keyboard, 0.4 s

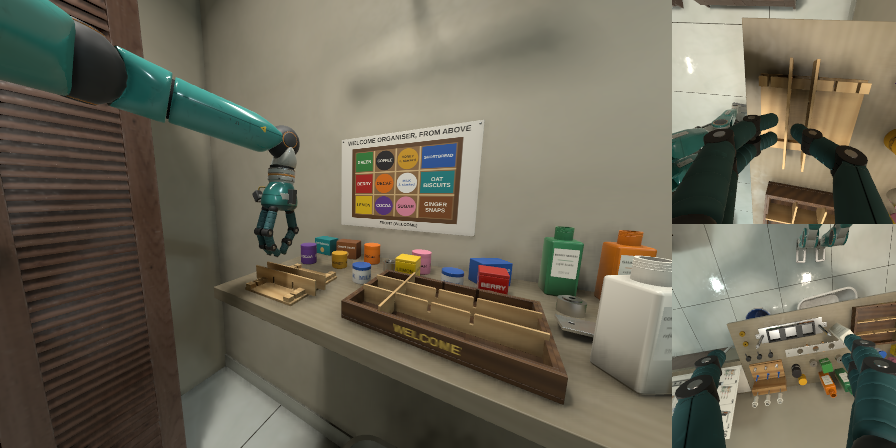R 470 -208 -7, 0 100 1, -76 -1 65, 126, tips 0 -75 146, 12 74 147, -12 74 147. L -130 126 494, -6 99 -8, 53 10 84, 13, tips 0 16 145, 12 -14 146, -12 -14 146. Base. Head 40 8. Camera 219, 0 14 99, 100 0 0

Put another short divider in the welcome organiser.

L> d3 f5 s2
